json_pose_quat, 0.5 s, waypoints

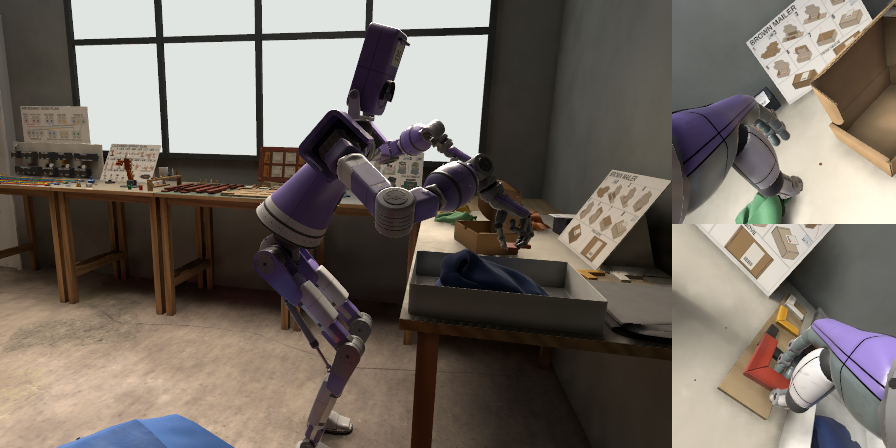R 564 -224 887, 1 -14 -99, 100 5 0, 19, tips 15 28 124, 24 61 126, 7 62 125, -10 41 57. L 453 290 1001, 9 0 -100, -100 0 -9, 52, tips 15 -13 124, 23 -80 126, 6 -80 125, -10 -41 66. Base. Camera 353 -1458 1165, -21 96 -20, 97 22 2
{"right": {"position": [0.564, -0.224, 0.887], "rotation": [0.053, 0.687, 0.724, -0.047], "gripper": 0.019, "thumb": [0.015, 0.028, 0.124], "index": [0.024, 0.061, 0.126], "middle": [0.007, 0.062, 0.125], "ring": [-0.010, 0.041, 0.057]}, "left": {"position": [0.453, 0.290, 1.001], "rotation": [0.031, -0.706, 0.707, -0.030], "gripper": 0.052, "thumb": [0.015, -0.013, 0.124], "index": [0.023, -0.080, 0.126], "middle": [0.006, -0.080, 0.125], "ring": [-0.010, -0.041, 0.066]}, "base": [0.000, 0.000, 0.000]}

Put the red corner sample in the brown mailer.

{"right": {"position": [0.551, -0.139, 0.905], "rotation": [0.059, 0.558, 0.827, -0.040], "gripper": 0.004, "thumb": [0.017, 0.045, 0.119], "index": [0.022, 0.051, 0.122], "middle": [0.006, 0.055, 0.122], "ring": [-0.010, 0.042, 0.057]}}
